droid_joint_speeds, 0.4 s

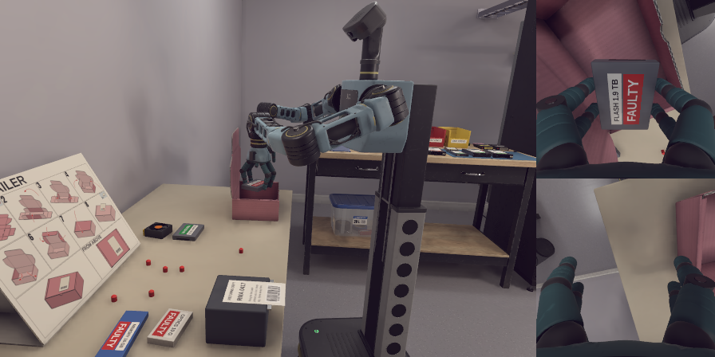R joints 26 69 -32 127 72 -98 -22, 374 -290 132, 0 0 -100, 37 93 0, 112, tips 19 -67 131, 19 66 131, -19 66 131, -19 -66 131. L joints 65 14 -77 95 67 -98 40, 421 -13 113, 0 -1 -100, -81 58 0, 64, tips 19 40 131, 19 -41 131, -19 -41 131, -19 40 131. Torso joints 771. Base. Camera 497 1247 464, -9 -96 -25, -100 8 3

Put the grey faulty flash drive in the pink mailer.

[0.01, -0.01, -0.01, 0.00, -0.01, -0.01, 0.01, 0.00, 0.000, 0.000, 0.000, 0.000, 0.000, 0.000, 0.000, 0.000, 0.000, 0.000, 0.000, 0.000, 0.01, -0.13, -0.01, -0.12, -0.01, -0.01, 0.00, 0.56, 0.000, 0.000, 0.000, 0.000, 0.000, 0.000, 0.000, 0.000, 0.000, 0.000, 0.000, 0.000, 0.000, 0.000, 0.000, 0.000]
